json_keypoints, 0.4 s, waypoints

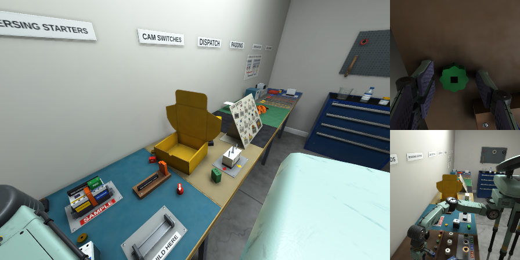R 702 410 21, 0 0 -100, -19 -98 0, 53. Base. Camera 215 -68 525, 57 -65 -50, -75 -66 0
{"arm": {"points": [701.8, 410.7, 140.9, 709.2, 446.1, 20.8, 695.1, 374.4, 21.0]}, "base": [0.0, 0.0, 0.000]}

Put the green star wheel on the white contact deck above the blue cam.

{"arm": {"points": [701.8, 410.6, 141.1, 707.1, 435.5, 21.0, 697.1, 384.9, 21.2]}}
